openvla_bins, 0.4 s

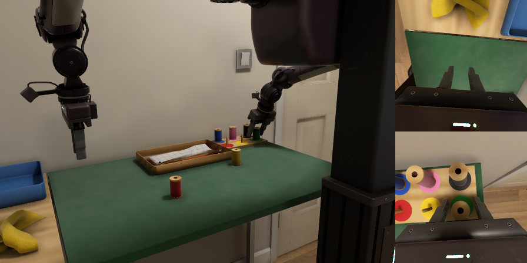R 255 8 1366, -20 79 58, 87 -13 48, 56. L -277 45 723, -2 95 32, -49 -29 82, 32. Base. Camera 1164, -2 -97 -24

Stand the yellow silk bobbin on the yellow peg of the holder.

131 107 116 128 128 128 130 128 128 128 128 128 128 74 128 128 128
